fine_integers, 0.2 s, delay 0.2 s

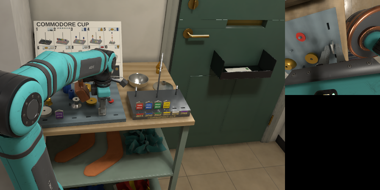R 470 -88 838, 0 0 -100, -96 -28 0, 19. Camera -502 -244 1590, 82 0 -57, 5 -100 8
46965,-8801,83833,25062,-18896,-11,1906

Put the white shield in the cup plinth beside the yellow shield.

46899,-8859,82537,25107,-18930,34,1906
